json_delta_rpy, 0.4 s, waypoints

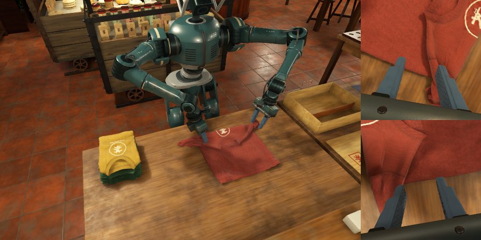R 476 -129 908, 11 27 -96, 99 9 13, 43. L 480 158 908, 6 -29 -95, -98 -18 -1, 44. Base. Camera 1132 -439 1691, -70 22 -68, 31 95 -2

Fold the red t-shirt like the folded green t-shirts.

{"right": {"position": {"x": -7.0, "y": 13.7, "z": -14.9}, "rotation": {"roll": -3.1, "pitch": 5.2, "yaw": -15.1}}, "left": {"position": {"x": -4.9, "y": -12.8, "z": -15.3}, "rotation": {"roll": 3.4, "pitch": 2.0, "yaw": 4.8}, "grip": 0.38}}
